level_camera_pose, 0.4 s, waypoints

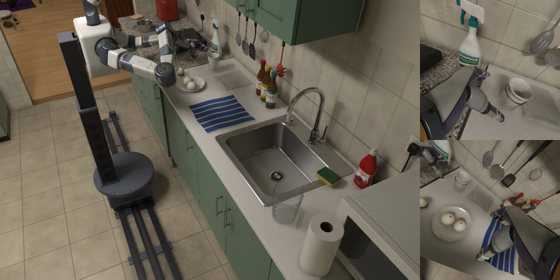R -175 930 1846, 0 100 0, 91 0 41, 96, tips 15 -12 123, 21 106 124, 4 106 125, -13 107 122, -28 104 102. L -79 1078 2214, 64 62 -46, -58 0 -82, 96, tips 15 12 123, 21 -106 124, 4 -106 125, -13 -107 122, -28 -104 102. Base. Camera 2106, -1 65 76, 100 2 0
R456733712500600500591500541096t500500500i500500500m500500500r500500500l500500500 L480770804564562454442500418096t500500500i500500500m500500500r500500500l500500500 B500500500

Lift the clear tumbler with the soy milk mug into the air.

R456733711 L488775798564562455442500419090t500497501i500503501m500504500r500504500l500503502
